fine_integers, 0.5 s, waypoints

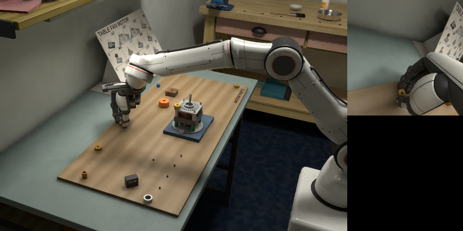R 819 43 35, 1 -1 -100, 73 -68 2, 14, tips 21 48 177, 34 83 178, 9 83 178, -14 57 87, -30 56 78. Base. Camera 213 1103 766, 31 -81 -50, -92 -38 4
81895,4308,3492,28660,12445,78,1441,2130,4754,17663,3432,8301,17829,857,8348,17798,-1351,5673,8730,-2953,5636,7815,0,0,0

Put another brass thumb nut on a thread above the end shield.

81773,4255,4374,28631,12432,20,120,2232,5931,17373,3321,7813,17692,851,7850,17597,-1428,5803,8106,-3016,5829,7291,-16,-26,-5
